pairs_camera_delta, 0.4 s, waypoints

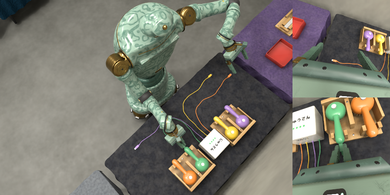R 208 274 1454, 50 68 53, -71 68 -19, 13. L 543 -192 1453, 57 68 47, -66 71 -22, 110. Base. Camera 1518, -6 -35 -93

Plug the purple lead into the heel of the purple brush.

R: position x=+0 y=-1 z=+0 grip=+15 | L: position x=+0 y=+0 z=+0
